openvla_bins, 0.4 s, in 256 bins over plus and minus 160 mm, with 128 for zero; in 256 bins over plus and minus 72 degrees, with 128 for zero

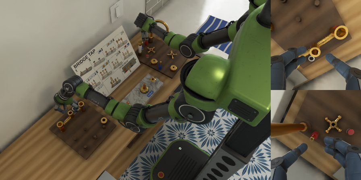R 68 -369 1642, 14 44 89, 2 90 -45, 36, tips 0 -27 145, 12 26 147, -12 26 147. L -359 111 1301, 0 56 83, -98 16 -11, 42, tips 0 30 145, 12 -29 147, -12 -29 147. Base. Camera 1262, 0 -56 -83

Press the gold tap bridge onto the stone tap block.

128 128 128 128 128 128 73 128 128 128 128 128 128 128 128 128 128 131 134 127 128 127 85 128 128 128 128 128 128 128 128 128 128 128 128
